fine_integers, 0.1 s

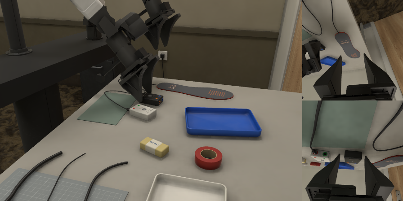R 445 28 780, 67 3 -74, -5 100 0, 62. L 411 214 890, 52 -9 -85, 16 99 -1, 56. Camera 816 -656 1129, -41 81 -43, 89 45 0
44465,2774,78008,-560,24005,158,6230,41086,21448,88993,1976,25815,-744,5561

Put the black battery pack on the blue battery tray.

44624,2827,77745,-536,23966,201,6230,41074,21449,88983,1944,25812,-740,5561
